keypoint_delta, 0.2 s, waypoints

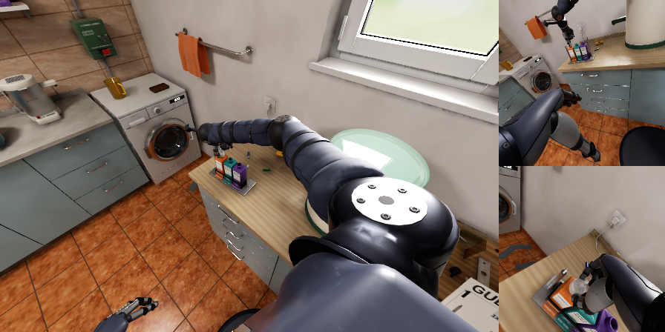R -134 616 664, -6 100 3, 40 -1 92, 19, tips 15 23 124, 15 70 125, 7 43 71, -9 40 63, -21 40 57. L -262 629 18, 33 94 7, -7 10 -99, 96, tips 15 12 123, 21 -106 124, 4 -106 125, -13 -107 122, -28 -104 102. Base. Head -44 47. Camera 776, 0 73 68, 100 0 0

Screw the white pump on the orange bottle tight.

R500500500498500495502500503t492499500i508502500m500500499r500500500l500500500 L500500500 B500500500
